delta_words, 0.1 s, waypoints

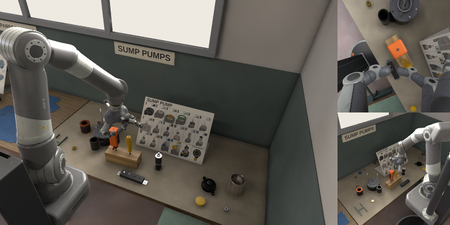R -227 792 891, -9 99 11, 77 0 64, 13, tips 0 -19 158, 30 124 157, 0 17 160, -30 125 157. Base. Camera 1029, 3 59 81, 100 -4 0

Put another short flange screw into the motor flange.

R right 50 down 90 near 60 tipaway 2 cw 10 tipleft 1 open 1t500500500i500499501m500500500r500500501
